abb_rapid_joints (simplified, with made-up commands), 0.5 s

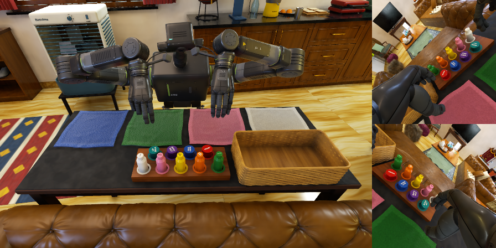R joints 149 41 -81 115 -89 91 -113, 519 -110 157, 1 0 -100, 99 15 1, 47, tips 14 15 125, 24 78 125, 6 78 125, -10 41 66, -21 39 60. L joints 151 45 -79 118 95 -94 65, 494 130 168, 0 0 -100, -99 17 0, 66, tips 15 -9 125, 21 -88 126, 4 -91 125, -12 -92 121, -28 -94 107. Torso joints 35. Base. Camera 1077 21 572, -77 0 -64, 1 100 -2
T_ROB_R: MoveAbsJ [149.0,41.0,-81.4,114.8,-89.2,91.5,-113.2], v10, fine, tool0;
T_ROB_R: g_MoveTo 47.2;
T_ROB_R: Set_thumb [14.4,15.5,124.6];
T_ROB_R: Set_index [23.7,77.6,125.4];
T_ROB_R: Set_middle [6.3,77.8,125.4];
T_ROB_R: Set_ring [-9.7,40.7,65.8];
T_ROB_R: Set_little [-21.5,38.8,59.8];
T_ROB_L: MoveAbsJ [150.6,45.0,-78.9,117.8,94.7,-93.8,65.4], v10, fine, tool0;
T_ROB_L: g_MoveTo 65.7;
T_ROB_L: Set_thumb [15.2,-9.2,125.3];
T_ROB_L: Set_index [20.9,-88.5,126.0];
T_ROB_L: Set_middle [4.2,-91.3,125.5];
T_ROB_L: Set_ring [-12.2,-91.9,121.5];
T_ROB_L: Set_little [-27.5,-93.9,107.4];
Set_torso [35.4];
Set_base [0.0,0.0,0.0];

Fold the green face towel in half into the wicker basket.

T_ROB_R: MoveAbsJ [149.7,43.2,-79.9,118.5,-87.0,92.7,-112.0], v50, fine, tool0;
T_ROB_R: g_MoveTo 46.8;
T_ROB_R: Set_thumb [14.5,15.5,124.7];
T_ROB_R: Set_index [23.7,77.8,125.4];
T_ROB_R: Set_middle [6.3,77.3,125.3];
T_ROB_R: Set_little [-21.3,39.3,59.2];
T_ROB_L: MoveAbsJ [149.3,41.6,-79.4,117.6,93.1,-92.6,67.5], v50, fine, tool0;
T_ROB_L: g_MoveTo 69.2;
T_ROB_L: Set_thumb [15.3,-4.7,124.0];
T_ROB_L: Set_index [20.9,-88.2,125.4];
T_ROB_L: Set_middle [4.2,-89.4,125.5];
T_ROB_L: Set_ring [-12.2,-90.3,121.5];
T_ROB_L: Set_little [-27.5,-91.4,108.2];
Set_base [-0.1,0.1,0.0];
